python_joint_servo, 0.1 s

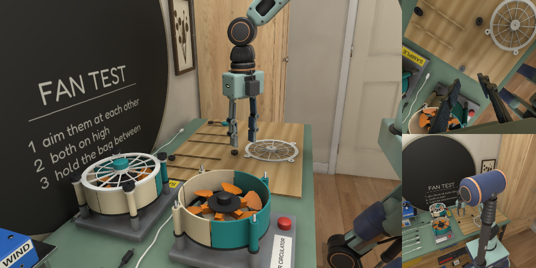R joints -18 22 -12 112 6 47 44, 468 59 159, 0 0 -100, -67 -74 0, 51. Torso joints 355. Base. Camera 321 748 442, 35 -87 -36, -94 -35 -6
arm.servo_j([-0.309, 0.376, -0.208, 1.951, 0.106, 0.823, 0.776])
arm.gripper.move(0.051)
torso.move(0.355)
base.move(0.000, 0.000, 0.000)

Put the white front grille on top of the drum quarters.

arm.servo_j([-0.212, 0.365, -0.227, 2.008, 0.107, 0.782, 0.647])
